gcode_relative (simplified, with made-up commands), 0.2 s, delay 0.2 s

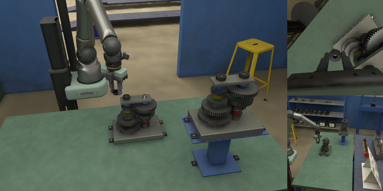R 184 -387 190, 0 0 -100, 77 -63 0, 33. Base. Camera 170 -1362 797, 12 83 -55, 99 -16 -2

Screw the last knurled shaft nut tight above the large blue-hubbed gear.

G91 G1 X33.7 Y-20.7 Z15.7 A0.1 B0.2 C17.7 S0.0
